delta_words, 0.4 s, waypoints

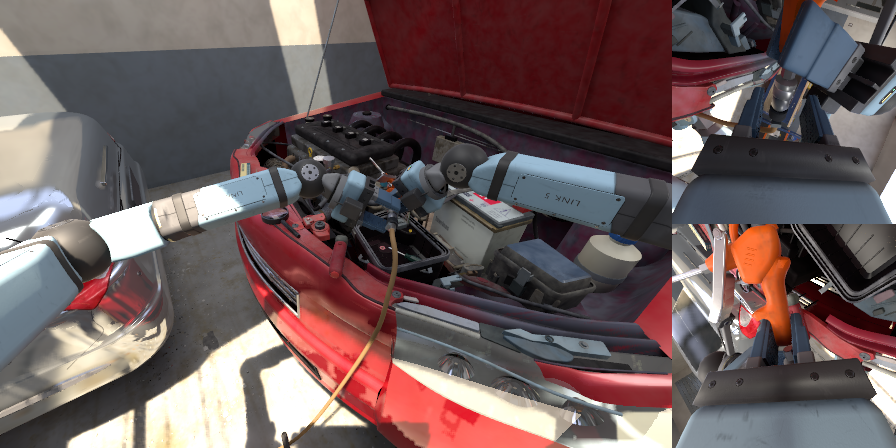R 127 324 529, -55 70 44, 66 70 -29, 19. L 103 314 469, 91 38 -16, 38 -92 -5, 46. Camera 571, 0 58 81, 100 0 0

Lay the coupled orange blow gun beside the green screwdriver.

R right 13 down 25 away 13 tipnear 9 cw 2 tipright 8 close 19 L left 71 up 40 away 13 tipaway 0
